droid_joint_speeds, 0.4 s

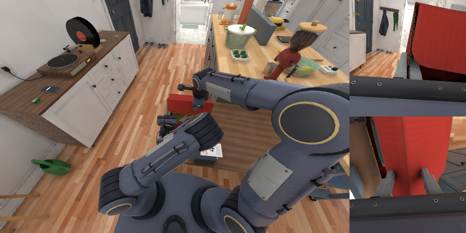R joints -44 30 -19 93 -21 50 -55, 504 -38 218, 34 2 -94, 94 3 34, 51. L joints -59 80 -45 129 43 -85 31, 517 119 156, 98 9 19, 7 -99 8, 3. Torso joints 421. Base. Camera 46 11 687, 60 9 -80, 15 -99 0

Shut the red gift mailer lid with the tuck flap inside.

[-0.10, 0.00, -0.09, 0.08, -0.03, -0.15, 0.03, 0.56, 0.03, 0.03, 0.00, 0.00, 0.00, -0.03, 0.03, 0.96, -0.001, 0.000, 0.000, 0.000]
